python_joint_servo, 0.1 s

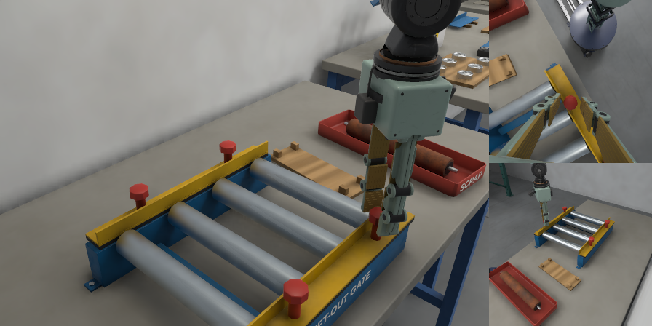R joints -41 32 125 0 23 168, 490 396 150, 0 0 -100, -80 60 0, 54. Torso joints 151. Base. Camera 224 1004 611, 59 -62 -51, -73 -69 -1
arm.servo_j([-0.711, 0.563, 2.182, -0.002, 0.398, 2.932])
arm.gripper.move(0.054)
torso.move(0.151)
base.move(0.000, 0.000, 0.000)

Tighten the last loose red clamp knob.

arm.servo_j([-0.711, 0.534, 2.176, -0.002, 0.433, 2.932])
